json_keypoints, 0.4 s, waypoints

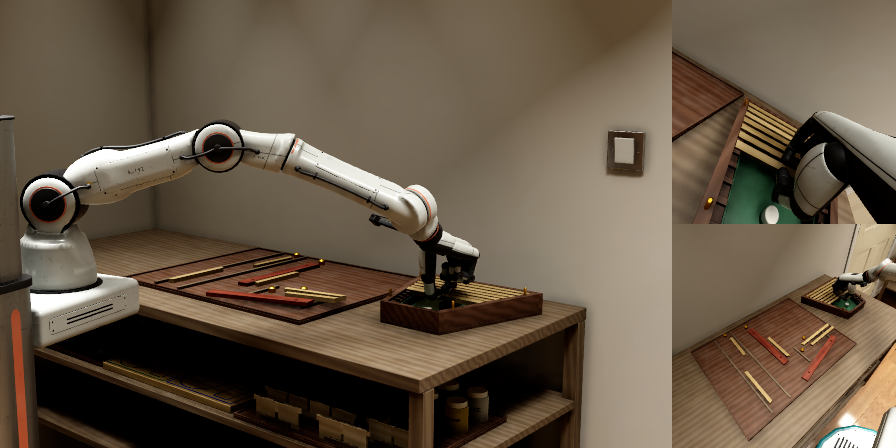R 596 -637 865, 19 6 -98, 95 -26 17, 0, tips 24 52 155, 26 81 158, 9 64 89, -14 61 79, -31 60 72. Base. Camera -1377 -1425 1414, 87 47 -18, 47 -88 0
{"arm": {"points": [573.8, -644.1, 982.2, 586.9, -634.2, 862.9, 605.9, -639.5, 866.2], "thumb": [24.2, 51.8, 154.6], "index": [25.6, 81.1, 157.5], "middle": [8.8, 64.3, 89.0], "ring": [-14.2, 61.3, 79.4], "little": [-31.2, 59.5, 72.0]}, "base": [0.0, 0.0, 0.000]}

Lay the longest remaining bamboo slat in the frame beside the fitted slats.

{"arm": {"points": [573.8, -644.1, 981.6, 584.6, -633.6, 861.9, 608.1, -640.1, 865.9], "thumb": [24.1, 48.1, 154.6], "index": [25.3, 84.7, 157.3], "middle": [8.8, 64.4, 88.9], "ring": [-14.3, 61.7, 79.2], "little": [-30.5, 59.2, 72.5]}}
